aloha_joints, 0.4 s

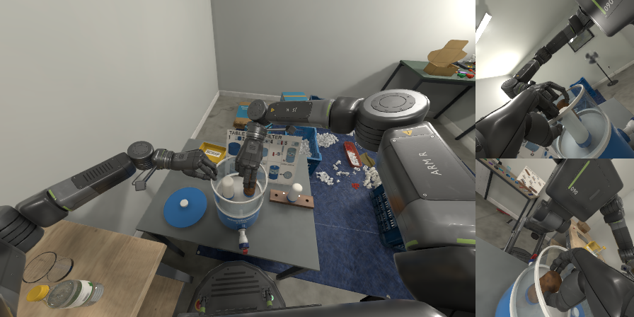R joints 98 20 -114 74 -33 90 63, 400 -74 236, -19 8 -98, -91 36 21, 40, tips 15 18 124, 24 73 125, 7 73 126, -10 40 66, -21 39 60. L joints 58 49 -69 97 143 -51 -84, 410 58 249, -6 -64 -76, 7 76 -64, 2, tips 15 -35 123, 22 -53 126, 6 -51 125, -10 -43 56, -22 -41 51. Torso joints 273. Base. Head -4 46. Camera 100 -5 696, 65 -5 -76, -7 -100 0
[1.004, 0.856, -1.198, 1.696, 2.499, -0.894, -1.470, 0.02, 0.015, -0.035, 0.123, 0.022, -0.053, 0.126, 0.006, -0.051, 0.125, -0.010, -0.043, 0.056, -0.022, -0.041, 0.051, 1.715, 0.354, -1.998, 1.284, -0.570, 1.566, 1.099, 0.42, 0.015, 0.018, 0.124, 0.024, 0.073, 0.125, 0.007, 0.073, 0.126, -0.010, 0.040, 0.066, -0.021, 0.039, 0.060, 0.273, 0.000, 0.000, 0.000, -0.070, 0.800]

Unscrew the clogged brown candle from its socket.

[0.999, 0.853, -1.195, 1.690, 2.502, -0.896, -1.478, 0.00, 0.018, -0.047, 0.119, 0.021, -0.040, 0.121, 0.006, -0.048, 0.123, -0.010, -0.043, 0.056, -0.021, -0.041, 0.052, 1.703, 0.243, -1.995, 1.192, -0.647, 1.737, 0.924, 0.24, 0.015, 0.029, 0.123, 0.024, 0.068, 0.125, 0.007, 0.067, 0.124, -0.010, 0.040, 0.065, -0.021, 0.039, 0.059, 0.273, 0.000, 0.000, 0.000, -0.070, 0.800]
